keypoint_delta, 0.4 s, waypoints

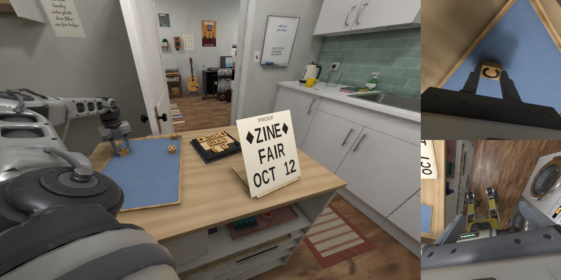R 299 -16 -21, 0 100 0, 71 0 -71, 110. L -410 379 537, 0 100 0, 76 0 65, 39. Base. Head 45 32. Camera 413, 0 52 85, 100 0 0

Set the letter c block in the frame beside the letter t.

L501473500496499496505499504 E500500
